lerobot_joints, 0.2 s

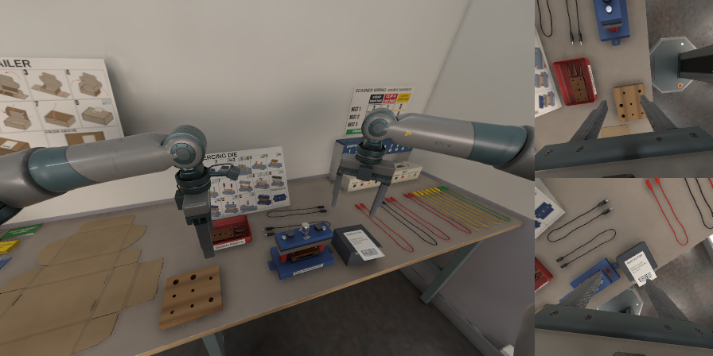R joints 120 65 -107 114 -74 94 88, 509 -390 1013, 0 1 -100, -65 -76 -1, 100. L joints 99 24 -83 114 102 -97 4, 498 50 999, 0 0 -100, -100 -5 0, 76. Torso joints 627. Base. Camera 143 -23 1377, 84 -20 -50, -24 -97 0
{"right_j1.pos": 120.4, "right_j2.pos": 65.3, "right_j3.pos": -107.4, "right_j4.pos": 114.0, "right_j5.pos": -74.4, "right_j6.pos": 94.1, "right_j7.pos": 88.1, "right_grip.pos": 78, "left_j1.pos": 99.5, "left_j2.pos": 24.3, "left_j3.pos": -82.6, "left_j4.pos": 114.1, "left_j5.pos": 102.4, "left_j6.pos": -96.5, "left_j7.pos": 4.1, "left_grip.pos": 60, "t1.pos": 627.1, "forward.pos": 0.0, "left.pos": 0.0, "turn_left.pos": 0.0}

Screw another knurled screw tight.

{"right_j1.pos": 120.2, "right_j2.pos": 70.8, "right_j3.pos": -104.6, "right_j4.pos": 110.4, "right_j5.pos": -76.3, "right_j6.pos": 99.4, "right_j7.pos": 51.0, "right_grip.pos": 78, "left_j1.pos": 99.5, "left_j2.pos": 24.3, "left_j3.pos": -82.6, "left_j4.pos": 114.1, "left_j5.pos": 102.4, "left_j6.pos": -96.5, "left_j7.pos": 4.0, "left_grip.pos": 60, "t1.pos": 627.1, "forward.pos": 0.2, "left.pos": -0.2, "turn_left.pos": 0.0}
